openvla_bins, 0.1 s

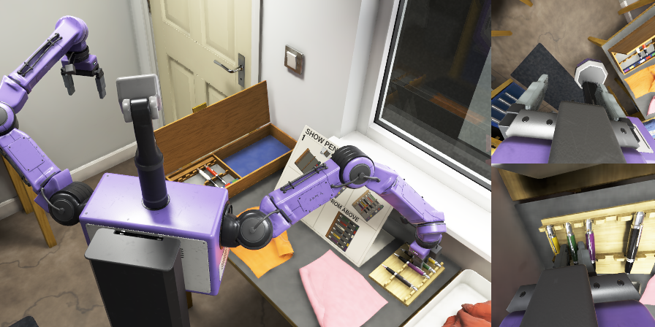R 549 307 1576, 13 66 74, -74 56 -38, 20. L -501 -227 1586, 0 75 66, 98 12 -14, 94. Base. Camera 1309, 0 -75 -66

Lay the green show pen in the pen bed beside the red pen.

128 128 127 128 128 128 22 128 128 128 128 128 128 255 128 128 128
